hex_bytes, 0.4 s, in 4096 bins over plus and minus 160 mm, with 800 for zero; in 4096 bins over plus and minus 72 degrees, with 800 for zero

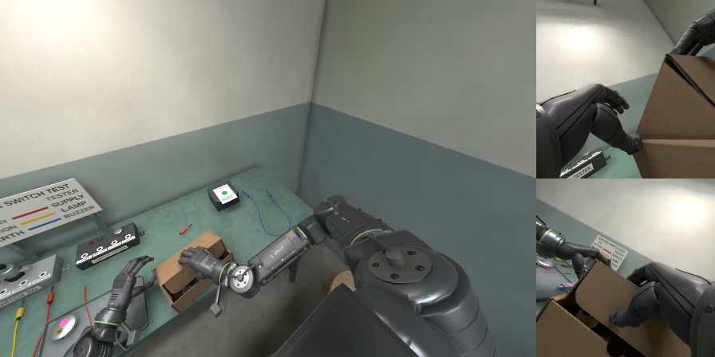R -241 556 245, -67 72 18, -62 -68 40, 46, tips 13 10 104, 17 69 105, 3 69 104, -10 68 102, -23 65 92. L -363 572 249, 22 52 82, 14 82 -56, 48, tips 13 -8 102, 17 -69 106, 3 -69 105, -11 -70 102, -23 -71 92. Base. Camera 1504, 0 64 77, 100 0 0

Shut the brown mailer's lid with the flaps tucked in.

8077588258227FE80395F7F380B80080080080080080980F8007F28008008008008008008008008008004717EF8027FE800800800800800800800800800800800800800800800
